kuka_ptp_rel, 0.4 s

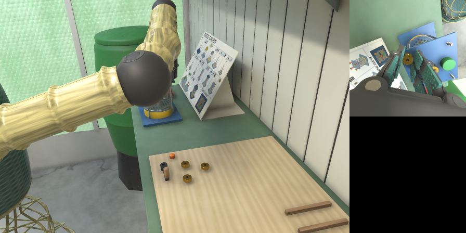R joints 106 19 92 89 -75 -97 -156, 742 80 191, 0 0 -100, -73 69 0, 23. Torso joints 527. Base. Camera 445 -900 555, 26 84 -47, 94 -33 -6

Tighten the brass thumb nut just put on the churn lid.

PTP_REL {A1 0.24, A2 -0.04, A3 -0.23, A4 -0.17, A5 0.34, A6 0.21, A7 11.16}
GRIP(12.8)
SET_torso({t1 -1.3})
